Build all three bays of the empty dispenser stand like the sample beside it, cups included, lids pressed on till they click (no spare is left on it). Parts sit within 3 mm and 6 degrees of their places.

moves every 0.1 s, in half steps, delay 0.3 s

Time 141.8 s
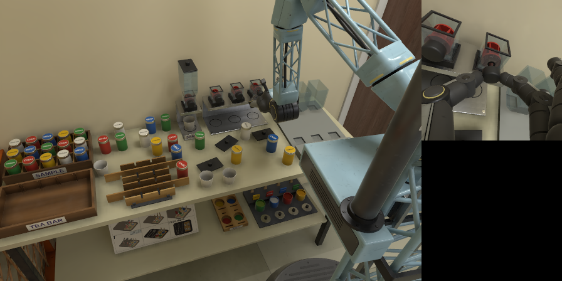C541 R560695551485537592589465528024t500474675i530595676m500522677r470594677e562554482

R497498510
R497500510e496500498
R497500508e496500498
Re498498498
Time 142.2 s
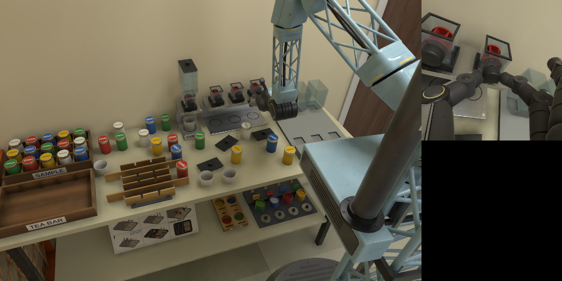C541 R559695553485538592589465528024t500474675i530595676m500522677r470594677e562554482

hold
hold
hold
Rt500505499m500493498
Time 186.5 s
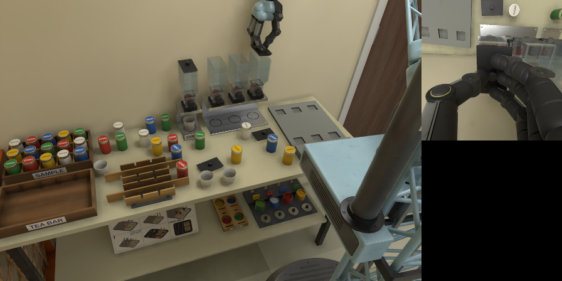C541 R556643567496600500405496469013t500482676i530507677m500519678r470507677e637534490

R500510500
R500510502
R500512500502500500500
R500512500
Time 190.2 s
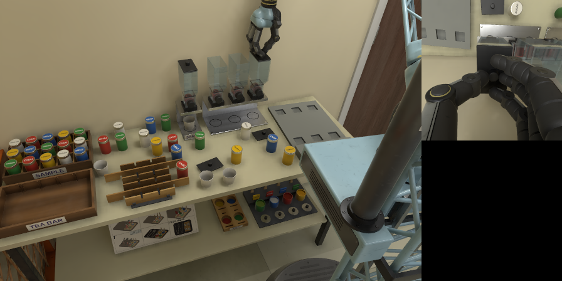C541 R556650567496600500405496470015t500483675i530507676m500522679r470507676e636537492

Rt500485501m500506500
Rt500489501m500502500
R500492500t500501500m500499500
R500472498t500506500r500501500
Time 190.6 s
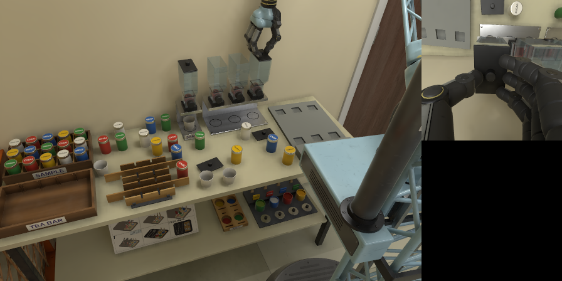C541 R556650567496600500405496470035t500471675i530522677m500530678r470522677e636537492

R505456488500502500500t500503500i500498500m500497500r500498500
R513450463500510500500t500504500m500495500
R522460434500518498500t500505500m500495500
R526480408500526498500m500495500
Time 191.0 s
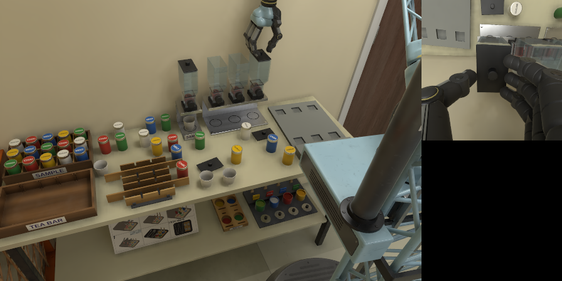C541 R556648567496600499405496470043t500465676i530527678m500531678r470526678e636536491

R519508395498534498500t500505500e511440437
R499534396498538500500t500502500i500499500r500499500
R476556404496538500500i500499500r500501500
R457570414496536498500t500501500i500501500r500501500
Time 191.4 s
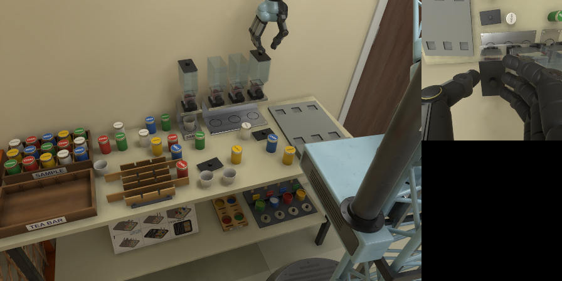C541 R559640555496600501402497482032t500470676i530525678m500526678r470525678e638524480

R448576425498534498500i500501500r500501500
R443578433498534500500
R439580437500532500500
R437582440500532500500
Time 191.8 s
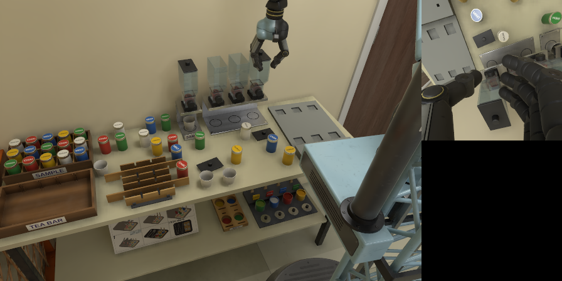C541 R556650534497600500401497510029t500472676i530524678m500524678r470525678e633517473

R437582440500532500500
R439580441500532500500e418526515
R439580439500532500500e413530513
R437580440500532500500e405532506
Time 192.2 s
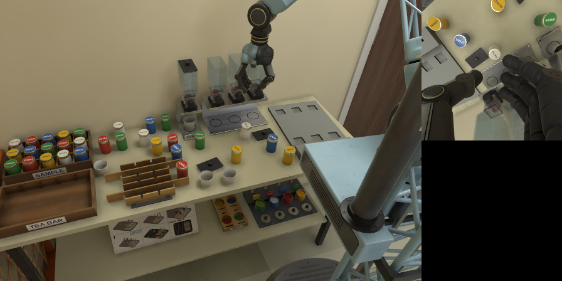C541 R543668521498600500406498534028t500473676i530525678m500524678r470525678e617520476

R435580438500532500500e400534497
R437580440502532500500e398538493
R439580441502532500500
R439580441502532500500
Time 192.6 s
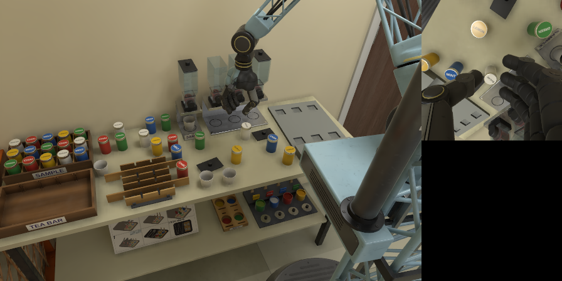C541 R530685508499600499417499555028t500473676i530525678m500524678r470525678e598526479

R439578441500532500500
R441574443500530500500
R450566452502526500500
R461548463502518500500
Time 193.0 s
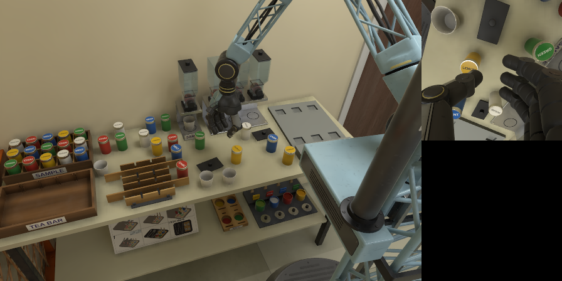C541 R516702495499600500432500574028t500473676i530525678m500524678r470525678e576535477

R476528476502512500500
R491512491
hold
hold
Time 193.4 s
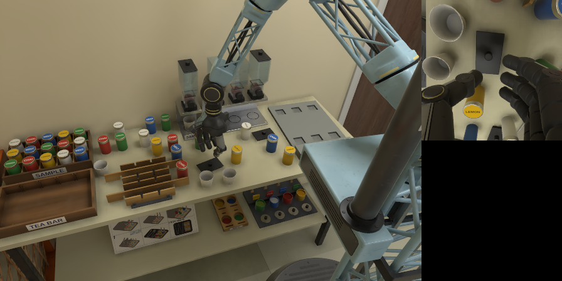C541 R505716485500600500447500585028t500473676i530525678m500524678r470525678e558544471

R499512494498500500500
R497526490
R499534492
R498534496
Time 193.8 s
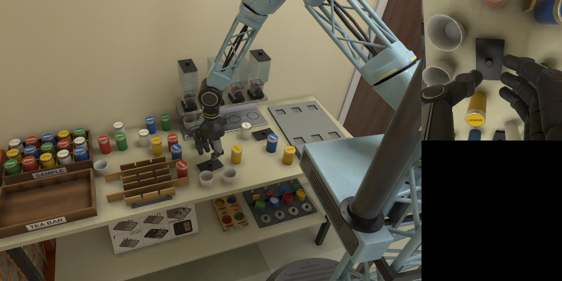C541 R504718484500600501450500586028t500473676i530525678m500524678r470525678e556545470

R500530498500502502500
R502526498
R500514500
R500504500
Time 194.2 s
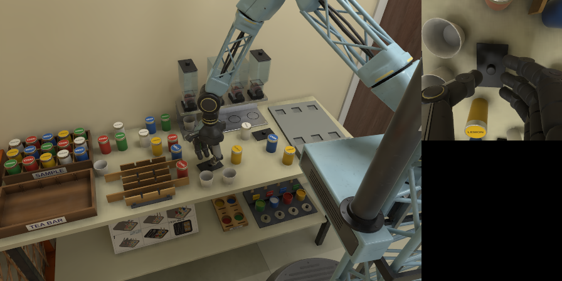C541 R504724482500600500450501586028t500473676i530525678m500524678r470525678e552550471

hold
hold
R500500500
R500504500
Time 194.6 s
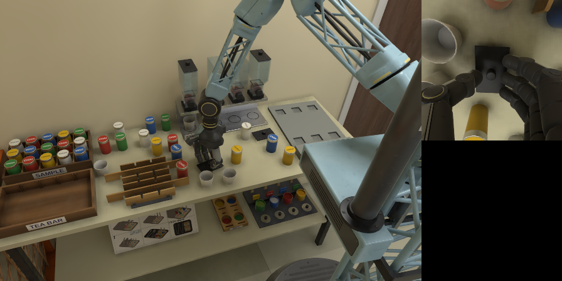C541 R504728482500600499450500587028t500473676i530525678m500524678r470525678e551553471

R500508500
R500508500
R500508500
R500500500
hold
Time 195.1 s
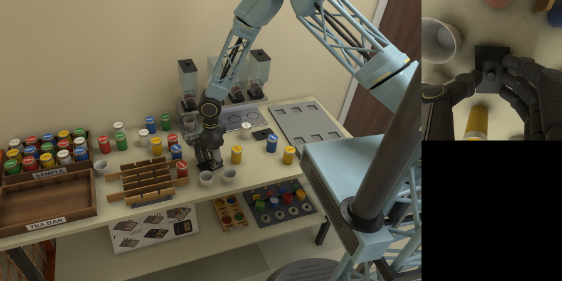C541 R504729482500600499450500587028t500473676i530525678m500524678r470525678e550553471

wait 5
Rt500503500i500496500m500496500r500496500
Rt500504500i500495500m500495500r500495500
Rt500504500m500495500
Rt500504500i500495500m500495500r500495500
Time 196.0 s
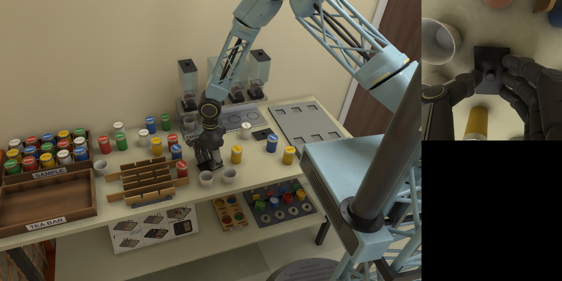C541 R504729482500600500450500587027t500473676i530525678m500524678r470525678e550554471

Rt500504500i500495500m500495500r500495500
Rt500504500i500495500m500495500r500495500
Rt500499500i500495500m500495500r500495500
Ri500495500m500499500r500495500
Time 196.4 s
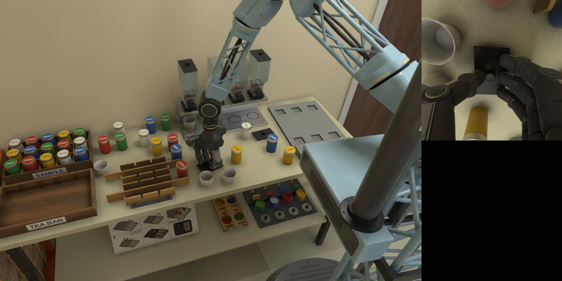C541 R504729482500600499450500587018t500477676i530519678m500519678r470519678e550554471

Ri500495500r500495500
Ri500495500r500495500
Ri500495500r500495500
Rt500501500i500500499m500499500r500500499
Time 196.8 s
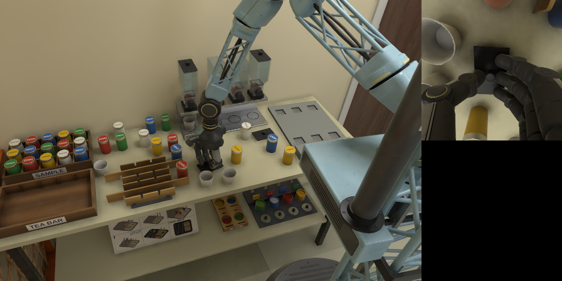C541 R504729482500600500450500587015t500477676i530513678m500516679r470513678e550554471

Rt500505499i500499499m500497499r500499499
Rt500508497i500498498m500495498r500498498
Rt500509497i500497499m500494498r500497499
hold
R502488500500498500500i500498500m500493498
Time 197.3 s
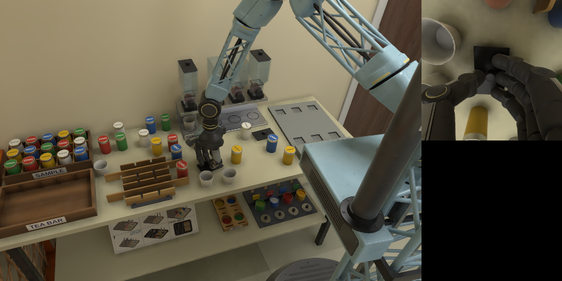C541 R504729482500600499450500587015t500477676i530509677m500516678r470510677e550554471

R504468502r500499500
R509446511500492500500t500507498r500499500
R518428524500486500500i500499500m500492498
R527416536500480500500
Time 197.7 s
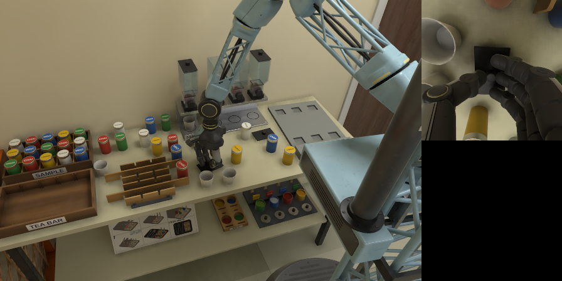C541 R504729482500600500450500586013t500480675i530507676m500516678r470507676e550553471

R532410543500474500500m500491497r500499500
R538406549498470500500
R541404556498466500500
R543402558498464502500e610454523
